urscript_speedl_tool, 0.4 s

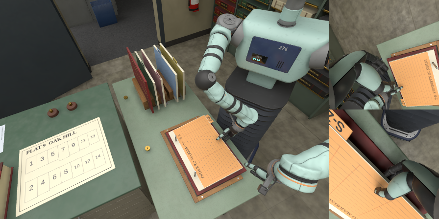R 212 868 457, -86 37 -36, 34 93 14, 15, tips 13 27 104, 19 54 106, 3 55 106. L 241 627 213, -49 62 62, -63 -74 24, 30, tips 12 -18 104, 17 -60 105, 3 -60 105. Base. Camera 1736, -7 78 62, 100 9 0

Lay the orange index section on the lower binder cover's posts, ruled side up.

speedl(in_tool([0.001, 0.031, -0.036, -0.46, 0.01, -0.01]), a=5) # right
rq_move(179) # right
set_thumb([0.000, -0.005, 0.002]) # right
set_index([-0.003, 0.007, -0.001]) # right
set_middle([0.004, 0.008, -0.001]) # right
speedl(in_tool([0.001, 0.000, 0.001, 0.00, 0.00, 0.00]), a=5) # left
rq_move(162) # left
set_thumb([0.000, 0.000, 0.000]) # left
set_index([0.000, 0.000, 0.000]) # left
set_middle([0.000, 0.000, 0.000]) # left
set_base([0.000, 0.000, 0.000])
